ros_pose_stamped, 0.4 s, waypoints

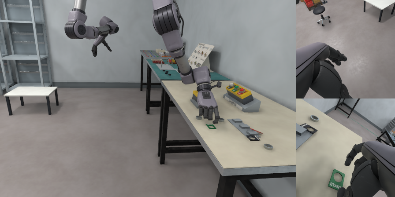R -5 -571 825, -1 -9 -100, -83 -55 6, 30, tips 15 16 109, 24 77 110, 5 43 74, -11 40 66, -27 37 59. L 251 345 1023, 40 -8 -92, 49 -82 28, 96, tips 15 12 123, 26 -105 124, 5 -106 125, -16 -106 122, -40 -102 103. Base. Camera -839 -770 1211, 79 51 -34, 55 -83 4
right_pose: {position: {x: -0.0051, y: -0.5710, z: 0.8248}, orientation: {x: 0.881, y: -0.470, z: 0.016, w: 0.045}}
right_gripper: {position: 0.0298}
right_thumb: {thumb_x: 0.0152, thumb_y: 0.0155, thumb_z: 0.1086}
right_index: {index_x: 0.0237, index_y: 0.0773, index_z: 0.1099}
right_middle: {middle_x: 0.0050, middle_y: 0.0434, middle_z: 0.0738}
right_ring: {ring_x: -0.0113, ring_y: 0.0399, ring_z: 0.0657}
right_little: {little_x: -0.0270, little_y: 0.0374, little_z: 0.0593}
left_pose: {position: {x: 0.2508, y: 0.3447, z: 1.0234}, orientation: {x: 0.938, y: 0.280, z: 0.182, w: 0.096}}
left_gripper: {position: 0.0960}
left_thumb: {thumb_x: 0.0150, thumb_y: 0.0120, thumb_z: 0.1231}
left_index: {index_x: 0.0259, index_y: -0.1054, index_z: 0.1244}
left_middle: {middle_x: 0.0050, middle_y: -0.1062, middle_z: 0.1253}
left_ring: {ring_x: -0.0161, ring_y: -0.1064, ring_z: 0.1217}
left_little: {little_x: -0.0397, little_y: -0.1020, little_z: 0.1032}
base: {forward: 0.0000, left: 0.0000, turn_left: 0.000}

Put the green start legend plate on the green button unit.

right_pose: {position: {x: -0.0043, y: -0.5750, z: 0.8011}, orientation: {x: 0.882, y: -0.472, z: 0.000, w: 0.000}}
right_gripper: {position: 0.0299}
right_thumb: {thumb_x: 0.0153, thumb_y: 0.0150, thumb_z: 0.1087}
right_index: {index_x: 0.0241, index_y: 0.0781, index_z: 0.1098}
right_middle: {middle_x: 0.0050, middle_y: 0.0434, middle_z: 0.0739}
right_ring: {ring_x: -0.0114, ring_y: 0.0399, ring_z: 0.0658}
right_little: {little_x: -0.0270, little_y: 0.0374, little_z: 0.0591}
left_pose: {position: {x: 0.2508, y: 0.3448, z: 1.0234}, orientation: {x: 0.938, y: 0.280, z: 0.182, w: 0.096}}
